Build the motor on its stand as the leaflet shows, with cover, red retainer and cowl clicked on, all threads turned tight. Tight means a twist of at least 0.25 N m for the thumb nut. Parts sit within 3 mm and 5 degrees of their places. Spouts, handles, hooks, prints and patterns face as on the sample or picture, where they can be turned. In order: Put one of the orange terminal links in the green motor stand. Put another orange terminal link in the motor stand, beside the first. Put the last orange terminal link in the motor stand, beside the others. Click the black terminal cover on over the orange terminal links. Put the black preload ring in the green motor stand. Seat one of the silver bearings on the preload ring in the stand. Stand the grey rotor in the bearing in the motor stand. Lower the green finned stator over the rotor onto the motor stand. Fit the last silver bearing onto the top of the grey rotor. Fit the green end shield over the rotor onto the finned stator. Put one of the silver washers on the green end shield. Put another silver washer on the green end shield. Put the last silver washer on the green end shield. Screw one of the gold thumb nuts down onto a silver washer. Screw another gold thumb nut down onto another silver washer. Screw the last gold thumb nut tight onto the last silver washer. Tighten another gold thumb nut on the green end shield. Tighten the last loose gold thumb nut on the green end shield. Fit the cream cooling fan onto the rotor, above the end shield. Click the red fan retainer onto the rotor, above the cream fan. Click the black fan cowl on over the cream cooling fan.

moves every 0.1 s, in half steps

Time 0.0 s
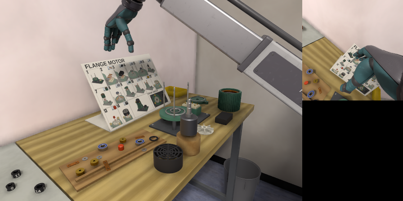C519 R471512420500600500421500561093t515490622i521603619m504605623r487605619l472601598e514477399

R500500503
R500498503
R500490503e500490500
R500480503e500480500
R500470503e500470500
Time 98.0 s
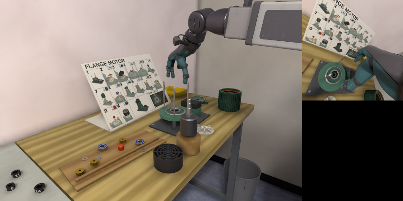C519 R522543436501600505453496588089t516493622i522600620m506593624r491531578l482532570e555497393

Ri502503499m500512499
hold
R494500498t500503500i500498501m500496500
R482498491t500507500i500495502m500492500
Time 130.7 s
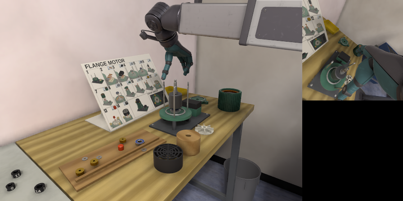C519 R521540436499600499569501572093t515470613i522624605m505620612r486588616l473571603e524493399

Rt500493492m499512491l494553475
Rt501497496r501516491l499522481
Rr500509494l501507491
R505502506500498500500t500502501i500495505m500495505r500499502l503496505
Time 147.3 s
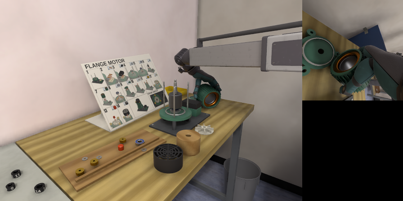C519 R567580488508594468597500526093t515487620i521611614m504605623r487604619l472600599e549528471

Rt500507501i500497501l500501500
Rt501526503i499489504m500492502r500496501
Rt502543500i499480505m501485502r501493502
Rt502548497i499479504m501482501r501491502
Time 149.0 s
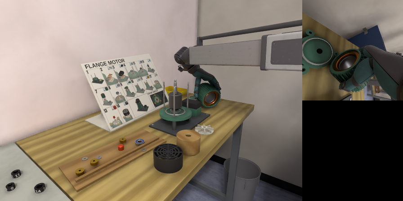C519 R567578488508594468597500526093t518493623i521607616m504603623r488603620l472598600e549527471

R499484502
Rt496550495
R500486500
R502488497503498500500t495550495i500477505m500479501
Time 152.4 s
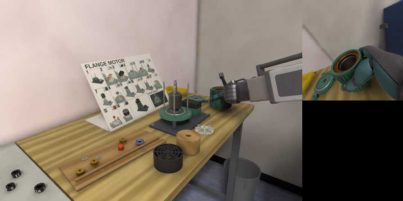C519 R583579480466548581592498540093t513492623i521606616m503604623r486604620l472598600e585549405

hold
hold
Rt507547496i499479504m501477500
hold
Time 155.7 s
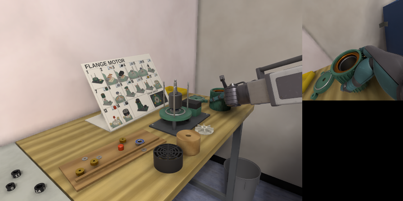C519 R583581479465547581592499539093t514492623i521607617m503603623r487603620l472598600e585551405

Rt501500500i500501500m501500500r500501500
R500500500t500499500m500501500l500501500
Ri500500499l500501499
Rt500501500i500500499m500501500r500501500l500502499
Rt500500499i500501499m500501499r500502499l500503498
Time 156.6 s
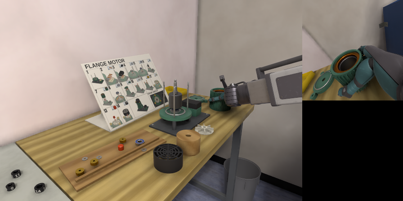C519 R583581479466547581592499540093t517480617i521618610m503615617r487613615l472607595e585551405

Rt498499499l499505496
Rt499500500i500498502r500503498
Ri500498502
Ri500498502
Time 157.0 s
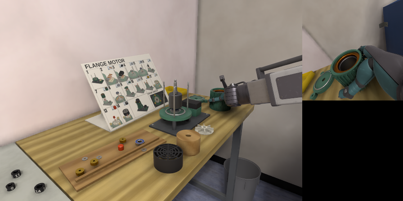C519 R583581479466547581592499540093t515479616i521617611m504616616r488617613l471611591e585551405

hold
hold
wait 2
R498502503498500499500
R498502503497500498500
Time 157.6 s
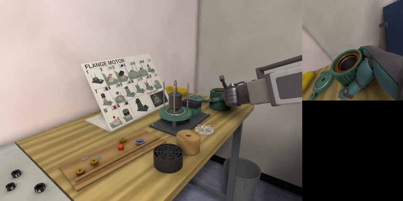C519 R583581480466548581592499539093t515479616i521615612m504616616r487617612l471612591e585551405

hold
hold
R499502502494500498500
R499502502489498494500
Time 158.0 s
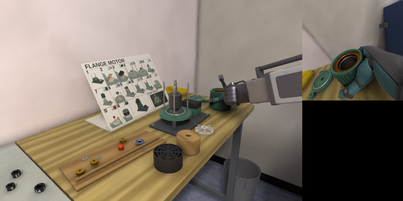C519 R583582480467551579592498540093t515479616i521615612m504616616r487617612l471612591e584551406

R500496500480498490500
R500490497470498487500
R500488497465496486500
R500486497465496486500
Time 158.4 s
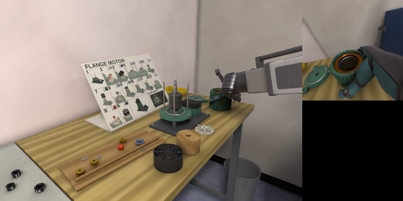C519 R584580478471569566591499542093t515479616i521615612m504616616r487617612l471612591e584543409

R498486499465496483500
R497486500465494483500
R495486504465494483500
R496486505465496483500
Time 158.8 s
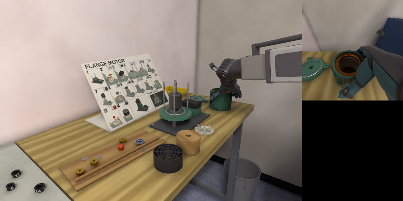C519 R583578478478586546589499545093t515479616i521615612m504616616r487617612l471612591e581533416

R494488508465496483500
R494490511468496483500
R493494512468496483500
R492498514466496482500
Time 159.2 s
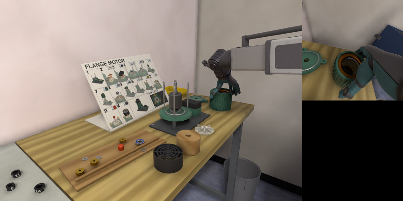C519 R583576479488597523588499547093t515479616i521615612m504616616r487617612l471612591e577526427

R492498514466496482500
R492498514469496484500
R494500511476496489500
R495500506483496492500
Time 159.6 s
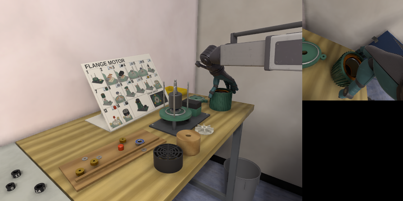C519 R582576480498600502587500550093t515479616i521615612m504616616r487617612l471612591e571524439

R498500503492498494500
hold
hold
Rt500502501i500497502m500498501r500498501l500498501
Rt500505502i500494504m500495503r500495503l500495504
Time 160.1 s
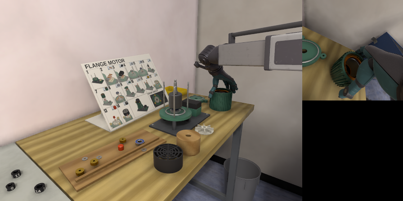C519 R582576480500600500586500550093t515480616i521614613m504615617r487616613l471610592e570524440

Ri500493504
Ri500499500m500496503r500496503l500495504
Rt500502501m500496503r500496502l500495503
Rm500495503r500496503l500495503
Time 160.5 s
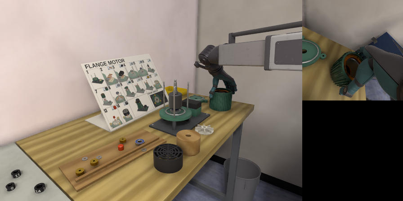C519 R582576481500600500586500550093t515484618i521613613m504609621r488610617l471604597e570524440

Rt500502501m500495502r500496503l500496503
Rt500503502m500499500
Rt500503502r500499500
Rt500503502r500499499l501498501
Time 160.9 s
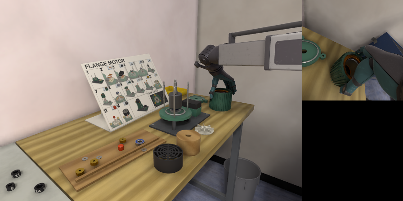C519 R582576480500600500586500551093t514487620i521613613m504607622r487610618l471601599e570524440

Rt501504502r500499500l501497502
Rt501501500r500497501l501500500
Rt501517502i500492503m500495501r500493503l500503498
Rt501537502i500483506m500489502r501492503
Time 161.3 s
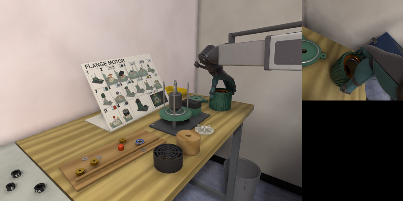C519 R582576480500600500586500551093t515492621i521610615m504606622r487609618l472601599e570524440

Rt502549497i499476506m500485502r501490503
Ri499479505r501490503
Rt501548497i499479505m500486502
Rr501494502l500499500
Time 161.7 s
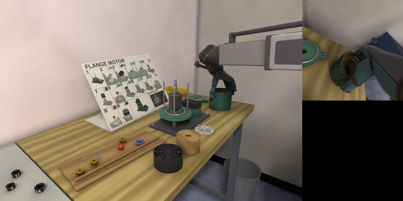C519 R582576480500600500586500551093t516493622i521609615m504605622r487606619l472602598e570524440

Rt500548497
hold
R497498500
R497492500
R499488502t499547496m501484502r502493502
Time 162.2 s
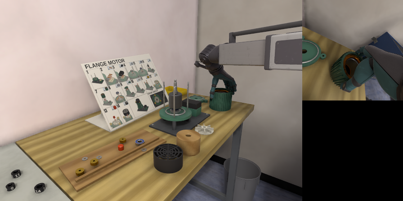C519 R582576480499600500586501550093t516494623i521609615m504606622r486607619l472601598e570523440

R499482502
R500478500
R498478499
R500484500
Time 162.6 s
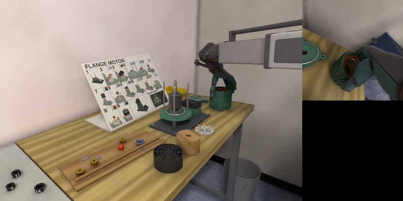C519 R582574481500600500586500550093t516494623i522610615m504606622r487606619l472601598e570521440

R500480500
Rt498547496r502494502
hold
R498492499
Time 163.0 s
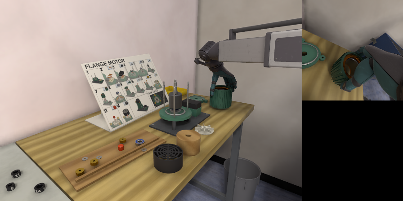C519 R582572481500600500586500550093t516494623i522610615m504606622r487607619l472601598e570520440

R497482498500498500500
R492466494500492500500t497547496
R486440489500482500500
R478416483500474500500
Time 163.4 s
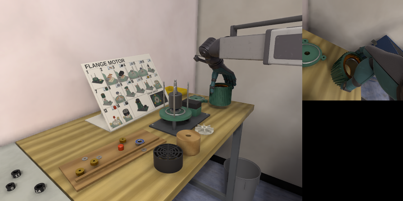C519 R580567480500600500583500556093t515494623i522609615m504606622r487607619l472601598e570515438

R473402480500468500500
R470396477500464500500
R468396479500464500500
R468396479500464500500
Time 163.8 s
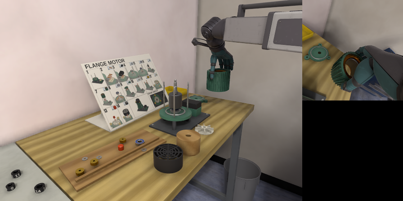C519 R574547475500600500567500575093t514494623i522609615m504606622r487607619l472601598e570499429

R468396479500464500500
R470398477500464500500
R463408472500462500500
R454424468500462500500
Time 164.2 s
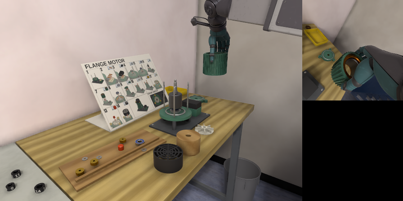C519 R568527470500600500544500590093t514494623i522609615m504606622r487607619l472601598e570482422

R439450459500464500500
R427472450500464500500
R419488441500464500500t500546496i497478505m501482502r502492502
R416494439500464500500
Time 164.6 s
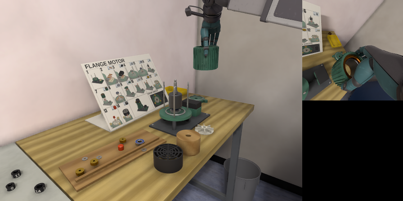C519 R553521460500600500518500598093t514494623i522609615m504606622r487607619l472601598e565478411

R415496440500464500500
R415496440499464502500r502496502
R416496439499464502500r502497501
R416494442499464502500r502494502
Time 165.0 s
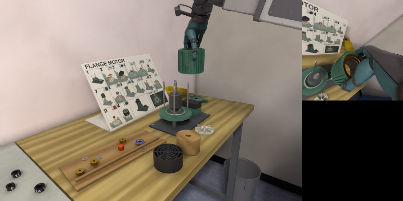C519 R535522447501600500492500600093t515494623i521610615m504606622r487608618l472601598e556479401

R421496445499466502500r502491503
R431500453499470502500r502493502
R453502467500478500500
R473500482500488500500
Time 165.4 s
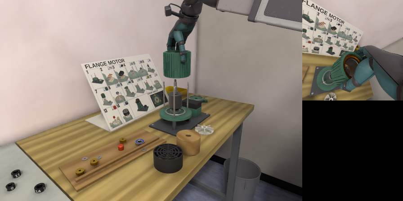C519 R521523437501600500470500595093t515494623i521610615m504606622r487606619l472601598e550479394

hold
R498494499r502496502
hold
Rt498546496m502482502r502493502
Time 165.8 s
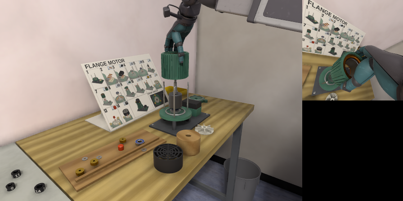C519 R520524436500600500469500595093t515494623i521610615m504606622r487608618l472601598e549480393

Ri497479505r503489504
hold
R502492501
hold
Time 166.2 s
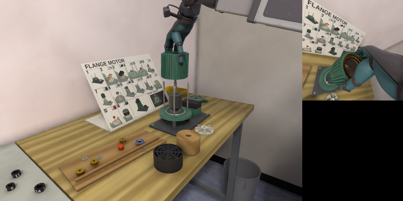C519 R520524436500600500469500595093t516494623i521609615m505606622r487609618l472601598e549480393

hold
R502490501
hold
Rt496546496i498479505r503488504
R502494501
R502498501500500497500
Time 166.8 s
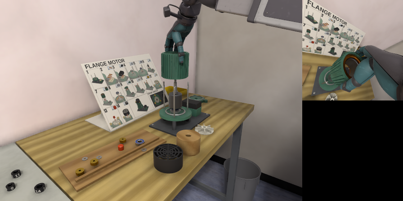C519 R520524436500600500469500595093t516494623i522609615m505606622r487609618l472601598e549480394

R502504501
R502514501500500497500
R502524501t495546496
R500528500
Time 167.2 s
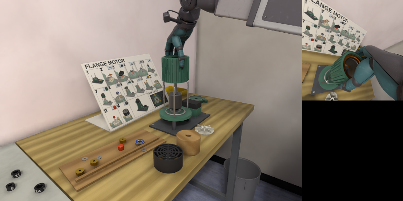C519 R520528436502600499469501595093t516494623i522609615m505606622r487609618l472601598e549483394

R500528500
R500528500
R500528500
R500528500
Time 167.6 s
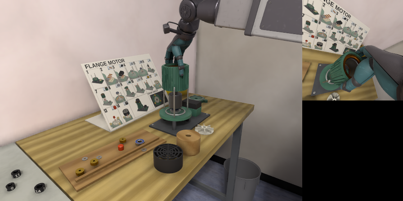C519 R520535436502600499469501595093t516494623i522609615m505606622r487609618l472601598e549490394

R500528500
R502528501
R502528501
R501528498t494546496i498480505r504487504
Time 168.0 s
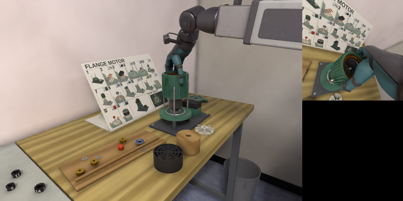C519 R520544437502600499469501595093t516494623i522609615m505606622r487609618l472601598e549496394

R501528498
R500528500
R502528501
R502528501
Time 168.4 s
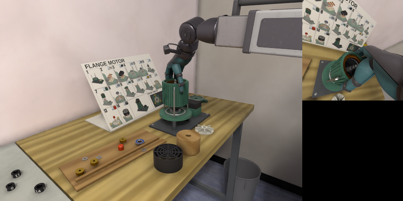C519 R520552436502600499469501595093t515494623i522609615m505606622r488608618l472601598e549503394

R502524501
R500518500
R500510500
hold
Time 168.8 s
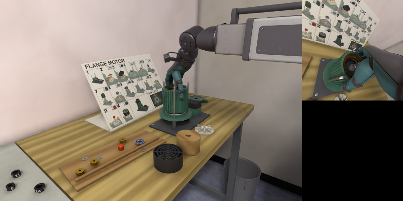C519 R520558436502600499469501595093t515494623i522609615m505606622r488608618l472601598e549508394

hold
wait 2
Rt496545496i497480505m500482502
R502496501
R502500501
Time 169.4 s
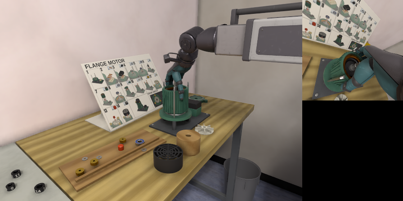C519 R520558436502600499469501595093t515494623i522609615m505606622r488608618l472601598e549508394

R500502500
R500502500
R500504500
R502502501
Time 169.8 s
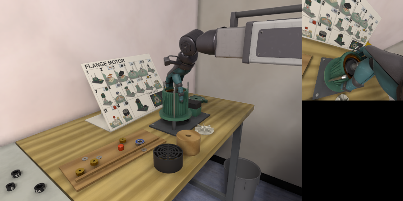C519 R520561436502600499469502595093t515494623i522609615m505606622r488608618l472601598e549510394

R502498501
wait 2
R499494502
R500498503t497534499i497485504m500486502r502491503l500499501
Rt499512501i499495502m500495501r501497501l500501500
